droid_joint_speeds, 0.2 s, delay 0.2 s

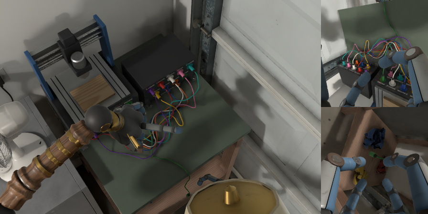R joints 94 36 -134 106 45 -39 17, 511 -63 647, 36 60 -71, 86 7 50, 62, tips 0 -41 179, 41 0 179, 0 41 179, -41 0 179. L joints 62 70 -81 124 77 -77 41, 641 157 1060, 28 -43 -86, -90 20 -40, 32, tips 0 26 163, 146 0 158, 0 -26 163, -146 0 158. Torso joints 355. Base. Camera 4 114 2301, 50 -2 -87, -9 -100 -3

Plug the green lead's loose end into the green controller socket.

[-0.20, -0.26, 0.15, -0.19, -0.32, -0.32, 0.13, 0.69, 0.000, 0.000, 0.000, 0.000, 0.000, 0.000, 0.000, 0.000, 0.000, 0.000, 0.000, 0.000, 0.00, 0.00, 0.00, 0.00, 0.00, 0.00, 0.00, 0.83, 0.000, 0.000, 0.000, 0.000, 0.000, 0.000, 0.000, 0.000, 0.000, 0.000, 0.000, 0.000, 0.000, 0.000, 0.000, 0.00]
